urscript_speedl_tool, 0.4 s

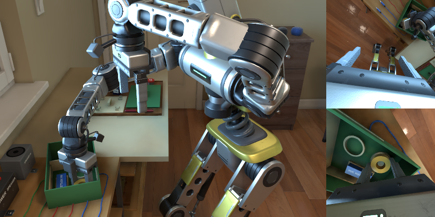R -263 670 783, 0 100 0, 87 0 -49, 51. L -78 330 696, 0 100 0, -43 0 90, 110. Base. Camera 698, -1 46 89, 100 2 0

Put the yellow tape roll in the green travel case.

speedl(in_tool([0.000, 0.000, 0.001, 0.00, 0.00, 0.00]), a=5) # right
rq_move(112) # right
speedl(in_tool([0.000, 0.000, 0.000, 0.00, 0.00, 0.00]), a=5) # left
rq_move(0) # left
set_base([0.000, 0.000, 0.000])
